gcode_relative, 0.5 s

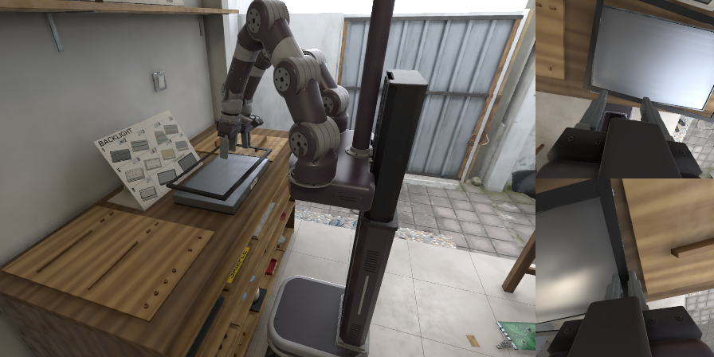R 466 -315 96, -1 0 -100, -9 -100 0, 16. L 405 4 208, 16 0 -99, 0 -100 0, 60. Base. Camera -40 866 637, 28 -82 -50, -95 -31 -1

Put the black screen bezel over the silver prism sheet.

T1 G91 G1 X11.3 Y3.0 Z-5.6 A0.2 B-0.2 C4.4 S0.0
